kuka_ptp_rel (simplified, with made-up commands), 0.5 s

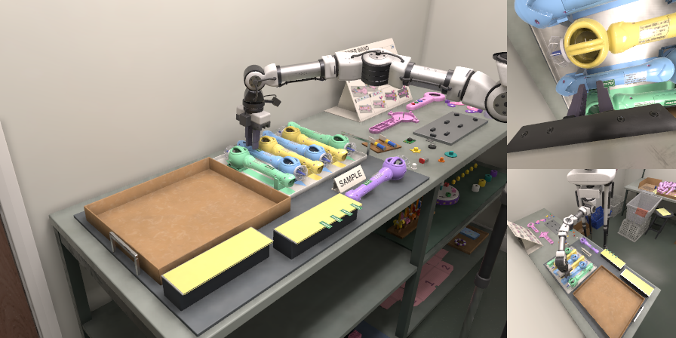R joints 21 97 -109 43 -74 81 139, 947 -25 76, 5 -4 -100, -86 50 -6, 20. Torso joints 669. Base. Camera 579 1234 663, 25 -85 -46, -96 -28 0

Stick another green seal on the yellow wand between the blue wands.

PTP_REL {A1 2.41, A2 4.35, A3 3.66, A4 11.13, A5 2.76, A6 5.53, A7 -12.00}
GRIP(31.1)
